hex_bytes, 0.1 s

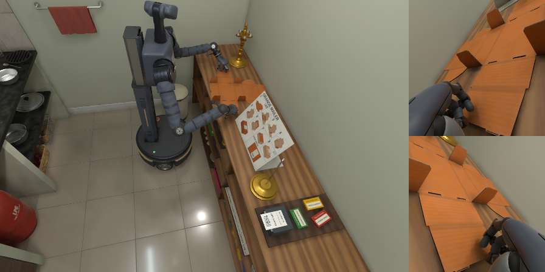R 273 1179 1087, 14 98 16, 65 -21 73, 28, tips 16 17 107, 16 76 107, 6 44 75, -10 40 66, -21 39 60. L 245 1180 1585, 16 98 -14, -73 21 65, 28, tips 17 -17 106, 16 -76 107, 6 -43 75, -10 -40 66, -21 -39 59. Base. Camera 1186, 6 80 60, 100 -7 0

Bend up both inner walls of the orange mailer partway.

80E7FF810800800800B6880080080080080080080080080080080080080080080080B7FF80F800800800B71800800800800800800800800800800800800800800800800800800
